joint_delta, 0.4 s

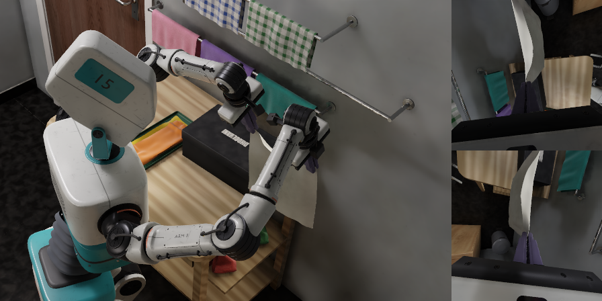R joints 133 42 -98 75 110 -93 -76, 553 -253 387, 41 16 -90, 84 32 44, 3. L joints 132 -11 -86 54 100 -109 -5, 477 -56 386, 41 16 -90, -84 -33 -44, 2. Torso joints 281. Base. Camera -192 -1093 1480, 36 62 -70, 90 -44 7

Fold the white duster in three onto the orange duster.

R500500500500500500500503 L500500500499500500500498 B500500500
